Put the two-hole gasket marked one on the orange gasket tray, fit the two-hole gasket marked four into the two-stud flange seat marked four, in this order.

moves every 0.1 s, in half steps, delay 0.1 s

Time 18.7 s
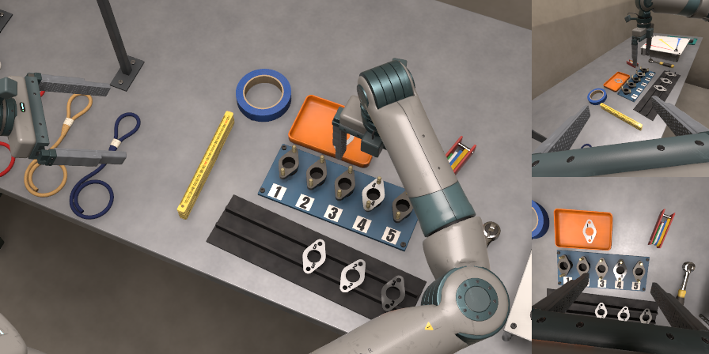C563 R534847427501600502588500452128e556795346 L425812434581554522527498404128e316840418

done
